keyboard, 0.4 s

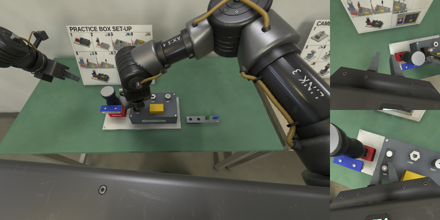R -129 499 343, -21 91 36, 86 -1 51, 17. L -365 392 394, 17 89 42, 93 0 -38, 27. Head 5 58. Camera 621, 0 85 53, 100 0 0

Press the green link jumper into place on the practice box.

R> d1 r5 z11
